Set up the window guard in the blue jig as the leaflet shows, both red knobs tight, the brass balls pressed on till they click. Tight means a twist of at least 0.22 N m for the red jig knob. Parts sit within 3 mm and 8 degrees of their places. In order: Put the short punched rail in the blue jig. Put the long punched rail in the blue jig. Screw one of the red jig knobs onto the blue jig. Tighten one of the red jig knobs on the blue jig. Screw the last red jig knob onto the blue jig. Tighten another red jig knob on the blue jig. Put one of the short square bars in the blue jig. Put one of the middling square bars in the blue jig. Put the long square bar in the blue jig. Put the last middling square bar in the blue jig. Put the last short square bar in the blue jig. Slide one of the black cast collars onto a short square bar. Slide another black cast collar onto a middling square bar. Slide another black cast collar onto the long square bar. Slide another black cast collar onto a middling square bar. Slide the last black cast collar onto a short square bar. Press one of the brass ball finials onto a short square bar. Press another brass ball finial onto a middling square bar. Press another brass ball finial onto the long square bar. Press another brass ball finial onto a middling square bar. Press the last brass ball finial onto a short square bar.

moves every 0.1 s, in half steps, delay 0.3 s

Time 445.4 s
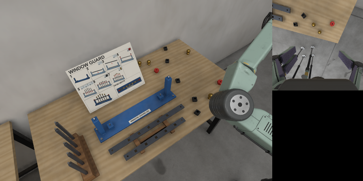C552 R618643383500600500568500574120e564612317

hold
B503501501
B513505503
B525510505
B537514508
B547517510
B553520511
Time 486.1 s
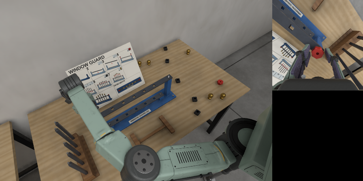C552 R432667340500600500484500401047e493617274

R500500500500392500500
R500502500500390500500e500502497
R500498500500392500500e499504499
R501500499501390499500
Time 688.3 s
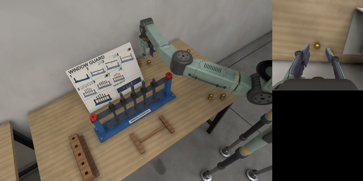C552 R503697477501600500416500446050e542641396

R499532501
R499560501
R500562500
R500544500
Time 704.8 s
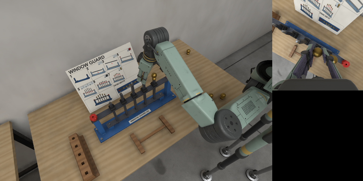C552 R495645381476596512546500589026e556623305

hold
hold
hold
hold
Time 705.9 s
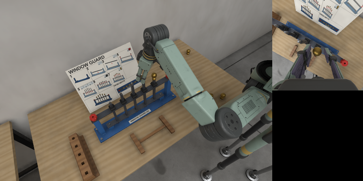C552 R495641380476596512546500589041e556621306

R501476501
hold
hold
hold
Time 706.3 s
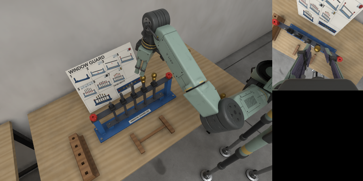C552 R495627381476596512547500589041e556614310

B499502502
B496508506
B492516512
B487525518
B484531523
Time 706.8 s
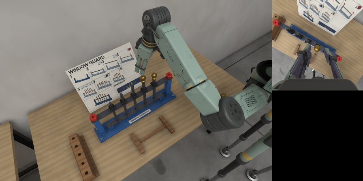C552 R495627380476596512546500589041e556614309

B482534526
B480536528
B480536527
B482535526
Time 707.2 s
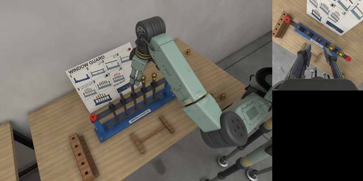C552 R489627362476596511542501591041e553613294

B485530523
B487524519
B491516513
B495508506
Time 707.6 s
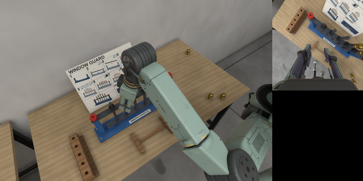C552 R480627330475596509534500594041e549614269

hold
hold
R500500500
hold
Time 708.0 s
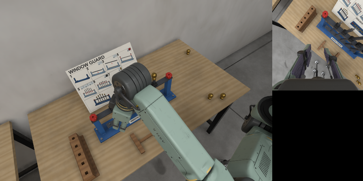C552 R476627314475596508530500595041e548614255

hold
hold
R519506523500502500509
R536510548500506500500
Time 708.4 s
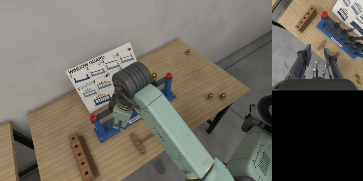C552 R477627315475596508530500595041e548614256

R553514569500508500500
R563518580500510500500
R568520585500510500500
R565518585501510499500
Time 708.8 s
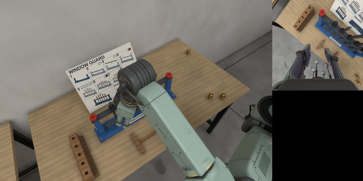C552 R482629322474596508533501594050e548614256

R565518585501510499500
R565518585500510497500
R566518586500510497500
R566518586501510499500e480480540
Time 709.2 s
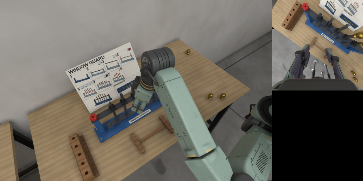C552 R496633340475596510540501592050e545613260

R568518585501510499500e483476543
R567518587500510500500
R565520585501510499500e464498561
R563522586501510499500e453514570
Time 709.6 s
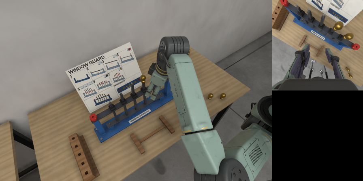C552 R508636356476596511545501589050e541610266

R560524586501510499500e462504576
R559524587500510500500e463506584
R559526590500510500500e461516593
R556530590501510499500e471510592
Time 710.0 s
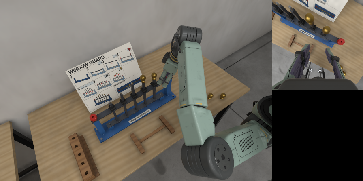C552 R523641375477596513552501586050e534608280

R552532588503510500500e481504588
R550532587503510500500e478522597
R548534590501510499500e483528603
R545538592501510499500e495518600
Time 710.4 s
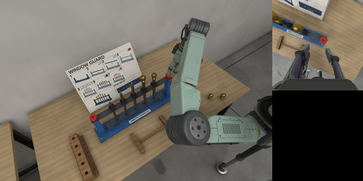C552 R535647394478597514558501582050e527609300

R543540591501510501500
R543540591501510501500
R540542591501510499500
R539544592501510499500
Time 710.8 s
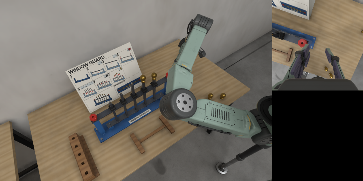C552 R547655416480597516564501577050e525613327

R538542591503510500500
R538540591503510500500
R538542593503510500500
R538544593503510500500
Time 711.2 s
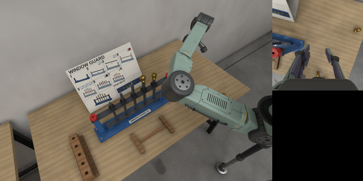C552 R556665436481597517570501572050e529616347

R536544592501510501500
R538542591501510501500
R538542593503510500500
R536542592503510500500
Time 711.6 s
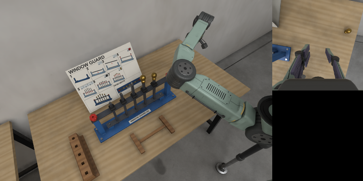C552 R564673454483597519574501567050e534620361

R536542592503510500500
R538544593503510500500
R535544590503510500500
R535546585503510500500
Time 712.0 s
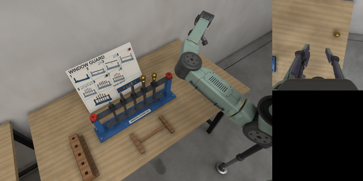C552 R573682473484597520579501561050e546627379

R523544563
R511538539503504500500
R501520516
R497508506
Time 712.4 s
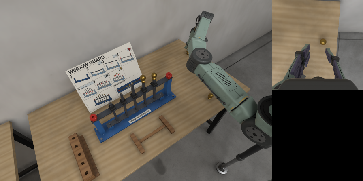C552 R582694494486597521584500555050e567637396

R496500501501500501500
hold
R499504501
R494528505
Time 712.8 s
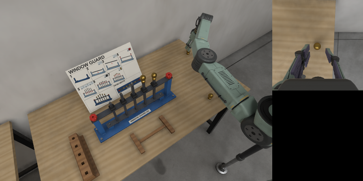C552 R583698498486597522584500554050e569639397

R490552510
R491554511
R494540508
R498520504
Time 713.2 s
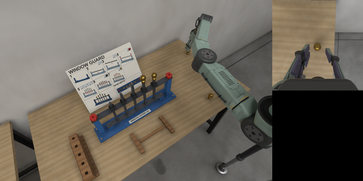C552 R582702498486597522584500554050e570642397

hold
R500500500
R500500500500500500460
R500500500500500500460
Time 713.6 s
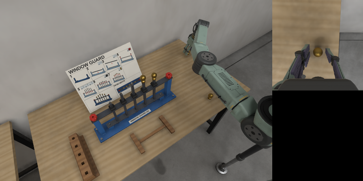C552 R581709500486597522584500554050e571645398

R500500500500500500460
R500500500500500500460
R500500500500500500461
hold
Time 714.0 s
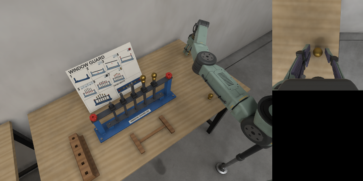C552 R581709500486597522584500554042e571645398

hold
hold
hold
hold
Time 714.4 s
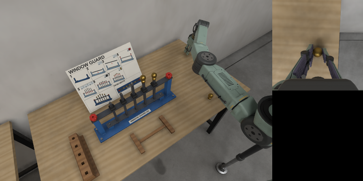C552 R581709500486597522584500554027e571645398

hold
hold
R501500501
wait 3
R494472497
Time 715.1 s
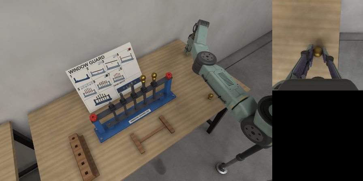C552 R581709500486597522584500554027e571645398

R488444490
R469430469
R450436449500498500500
R435444435499496499500
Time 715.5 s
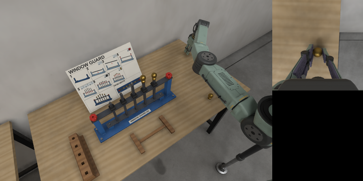C552 R581707500486597522584501554027e571644398

R432452432499494499500
R429454429
R430454431499496499500
R429454429499494499500
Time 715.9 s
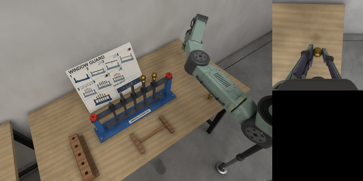C552 R569692488485596522583500556027e552634386

R432452429e446478433
R430454431497496500500
R429452429499494501500
R430454431500494500500
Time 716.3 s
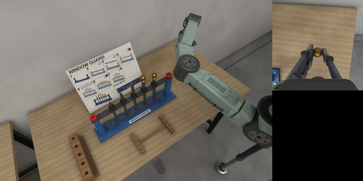C552 R556683475485596522581500558027e541629374

R430454431
R429452429499496499500
R429454429497494500500
R430454431
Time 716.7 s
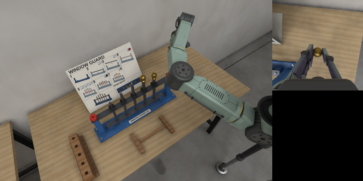C552 R540672458484596521579500561027e530623355

R430454431500496500500
R432454429500494500500
R433454428
R436456428500496500500
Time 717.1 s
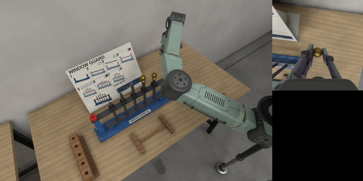C552 R525662443483597520577500564027e525619340

R438456424500494500500
R439454420
R445456420497496500500
R446458419497494500500
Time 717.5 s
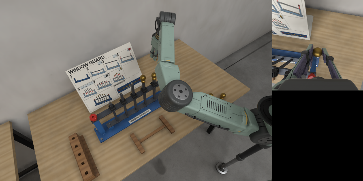C552 R510653427483596520575500566026e523615325

R449458416
R452458413500496500500
R454458412500494500500
R458460411500494500500
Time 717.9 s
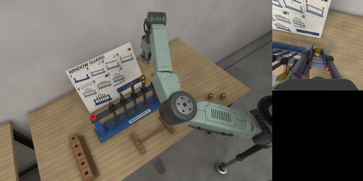C552 R498643409482597519572500569026e524613311

R460460406
R462462407499496501500
R465470410499494501500
R476494435
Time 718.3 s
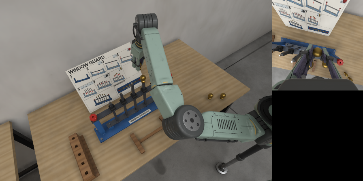C552 R489635390482596519570499571026e526611298

R485514460499498499500
R492516483
hold
hold
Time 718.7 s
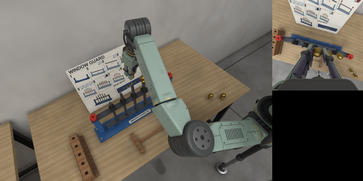C552 R482630374480596518568500573027e529611290

hold
R503508497
R503516494
R502520496
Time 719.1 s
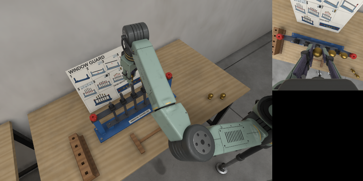C552 R481632372481597517568500573027e529612288

R500520500
R500522500
R500524500
R500516500
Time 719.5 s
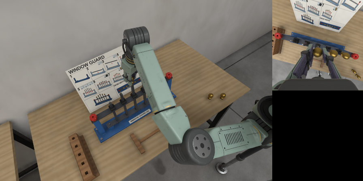C552 R482636371481597518568500574027e528614286

hold
hold
R500496500
R500482500
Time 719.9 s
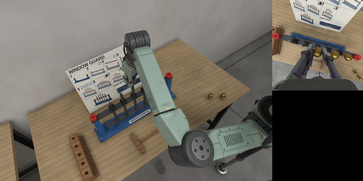C552 R482638372480596518568500573027e528616285

R501480499
hold
hold
R500496500
R500498500
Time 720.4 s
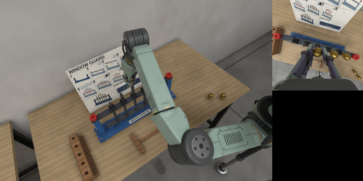C552 R482636371481597517568500574026e528615286

R499506501
R499514501
hold
hold
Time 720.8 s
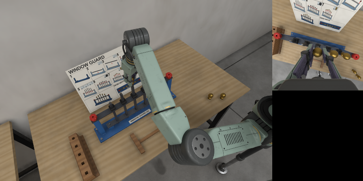C552 R482637371481597517568500574026e528615286

hold
R500500500500500500515
R500500500500500500514
hold
hold
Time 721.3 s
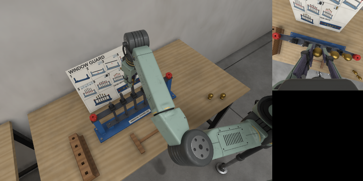C552 R481638372481597517568500573026e528616286

hold
hold
hold
hold
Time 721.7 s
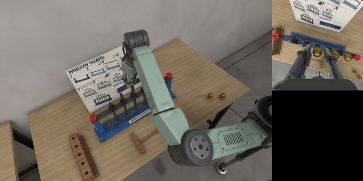C552 R481638372481597517568500573041e528615286

R501470501
R510442502500500500509
R542444507499498499500
R576464514497496497500
R597492519497494497500
R605514520496494496500
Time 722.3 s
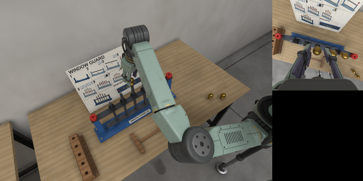C552 R482632372481597517568500573041e529612288

R607530521495494494500
R604538521496494493500
R603548519496494493500
R600554519496494493500
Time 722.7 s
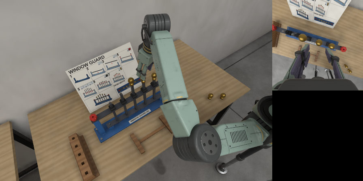C552 R504630376482597514565501576050e532607287

R598560521496494493500
R591562519497494494500e485514522
R590566518496494493500e475528532
R590568518497494491500e477524535
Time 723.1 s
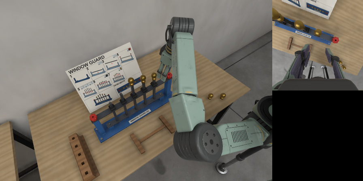C552 R524639380485598511561501579050e531607287

R587568517497494491500e483514538
R589570516497494494500e475528553
R590570518497494494500e475530561
R591570519496494493500
